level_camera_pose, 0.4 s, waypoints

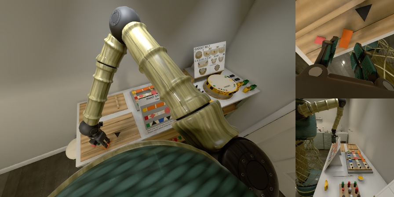R -295 732 236, 0 100 -1, 94 0 -33, 45. Base. Head -27 50. Camera 819, 0 76 65, 100 0 0
R426683309500600499594500467045 B500500500 E500500

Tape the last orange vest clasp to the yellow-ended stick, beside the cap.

R426683308500600499595500467044 E501500
